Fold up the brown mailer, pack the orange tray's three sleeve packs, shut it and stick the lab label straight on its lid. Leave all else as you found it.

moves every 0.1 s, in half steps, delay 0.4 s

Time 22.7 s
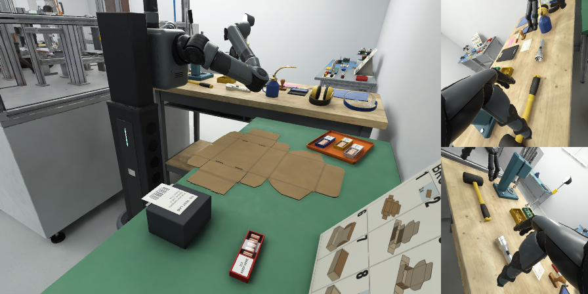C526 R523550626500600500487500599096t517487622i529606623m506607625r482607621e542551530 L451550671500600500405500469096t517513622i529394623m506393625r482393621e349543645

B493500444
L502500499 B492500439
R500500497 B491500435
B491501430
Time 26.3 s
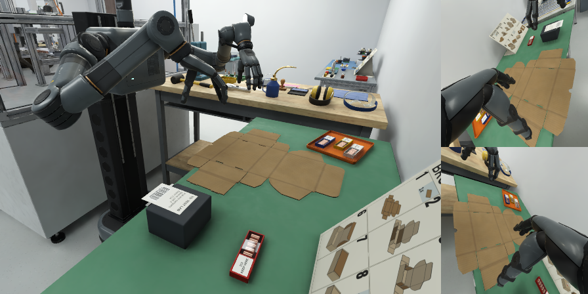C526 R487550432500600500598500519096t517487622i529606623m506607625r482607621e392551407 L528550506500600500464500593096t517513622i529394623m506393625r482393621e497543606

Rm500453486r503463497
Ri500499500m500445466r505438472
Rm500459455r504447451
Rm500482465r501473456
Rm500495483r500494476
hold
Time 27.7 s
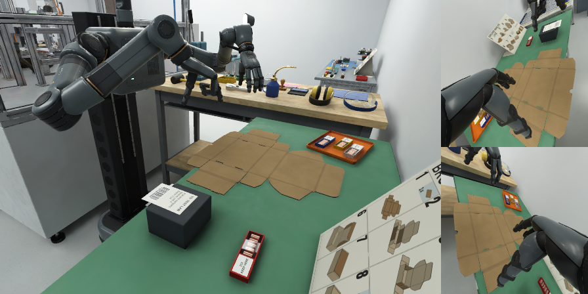C526 R487553436501600503598499518068t517488622i529601625m506544575r487540567e391553408 L529553503500600500468500595096t517510623i529396624m506394625r482395621e498544603

R505578571507520488500t500511488i500495493 L530574415499528498500t500500499i500501499m500503500r500502500
R503576561500528482500t500504493i500496493 L530572415499526498500t500498499i500503499m500505500r500505500
R498574552491536478500t500503494 L532572414497526499500m500505500
R498568543485540474500t500505501i499493497m500500499r500500499 L532568418496526497500t500497500i500504500m500505500r500505500
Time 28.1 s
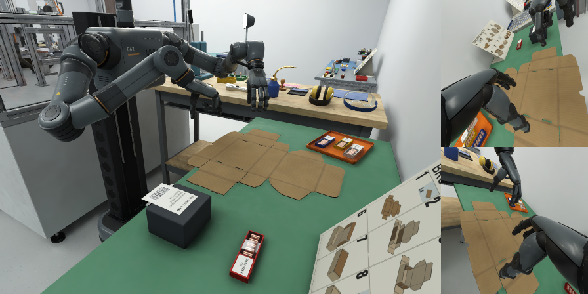C526 R489570453505599514599494510050t517500624i527590624m506544574r487540567e387565415 L536568485499600501487499599089t517504624i528401625m506397624r482398621e503549587

R498562537480542472500t500501498i500500499m500500501r500500499e469550575 L528564424498524496500t500497500m500505500r500504500
R497556530479542475500m500500501r500499500e478540569 L527558432499522498500t500494501i500504501m500501500r500505500
R497540521484530481500r500500501 L520542450499516498500t500482500i499510501m500504500
R499526512489518487500 L513524467499510498500t499500500i500499500m500501500
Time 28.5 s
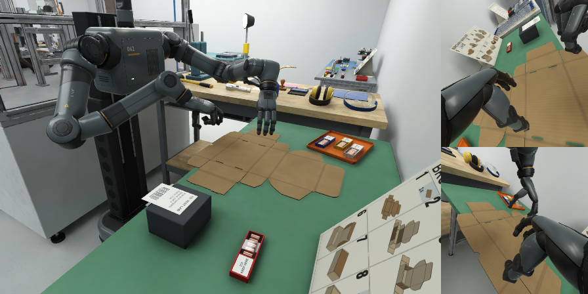C526 R490587466520597511598481489037t517510614i527581614m506544574r487540567e381578427 L543585466499600501508499600081t517501624i528404625m506402625r483404621e504551566

R500520509491514491500 L511518477499506498500t500489500i500506500m500505500
R500520509492514493500 L513516476497506499500t500508499i500498499m500502500
R499516507494512492500 L508514480499506498500i500499499
R499510503 L501508488t500508499
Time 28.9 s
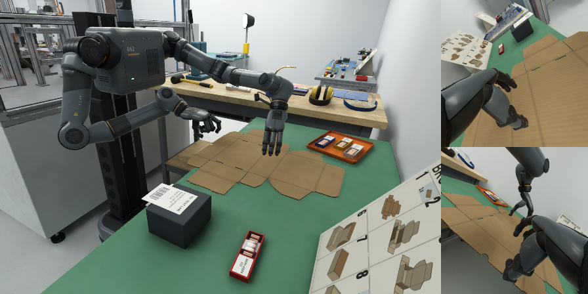C526 R490599473537592490586461467035t517511612i527581613m506544575r487540567e376587442 L548597452499600501524499597068t517493624i527410626m506406625r483409621e501545543

hold
hold
hold
hold
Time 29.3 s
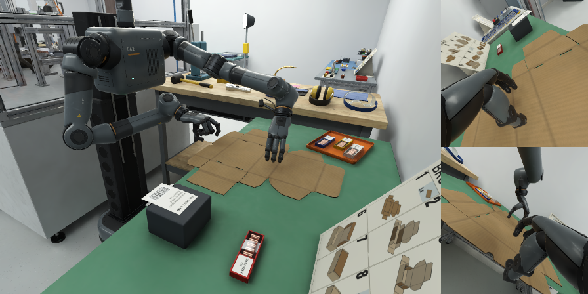C526 R490602475542589480580454461035t517511612i527581613m506544575r487540567e375589447 L550601447499600500529500596066t517494624i527412625m506410625r484410621e496537527

hold
L500500500
hold
hold
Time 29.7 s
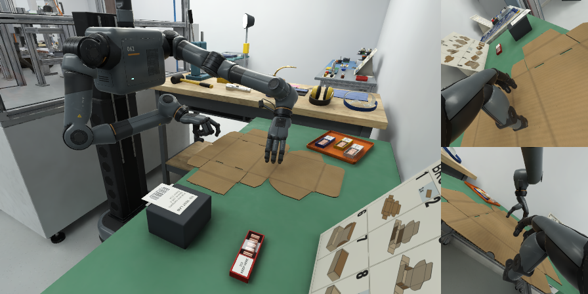C526 R490603475542588480579453461035t517511612i527581613m506544575r487540567e375589447 L550602447500600500530500596070t517497623i528410625m506410625r484410621e495536525

R500510500500502500500 L514510529
R502522499 L526522559500496500500
R504526503 L531528574
R504524503 L529524568498496501500
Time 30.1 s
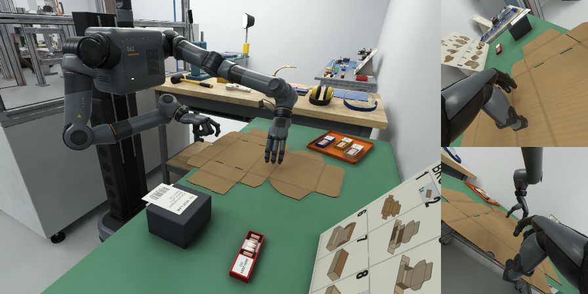C526 R490603475542588480579453461035t517511612i527581613m506544575r487540567e375589447 L550602447500600500530500596070t517497623i528410625m506410625r484410621e495535525

R504528498 L516524539
R505528493 L503526512
R515518486 L500524500
R527506483e522498490 L501526502
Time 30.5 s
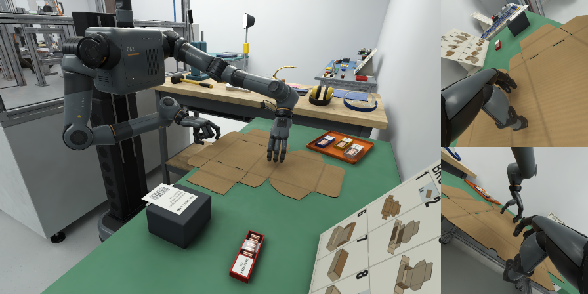C526 R491606475542588480579453460035t517511612i527581613m506544575r487540567e375589448 L555605457500600500528500596070t517497623i528410624m506410625r484410621e500543538

R532496484 L501528502t500498501
R528490484
R521480488502500504500 Lm500498501
R515468490503500507500t500499502i500503504 Lt500497500
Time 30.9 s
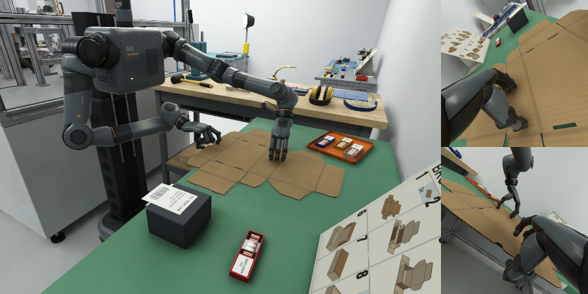C526 R492611474543588479579453461035t517511612i527581613m506544575r487540567e375589448 L557608462501600499526501596071t516498623i527410624m506411624r484410621e501545541

R510458489503500507500t500499503 Lt500496500m500497501
R506446486501498506500t500499503
R510426480500490504500t500499503e524490475 Li500498501m500497502
R519410475503482505500t499499502e532482460 Lt500495501m500497502
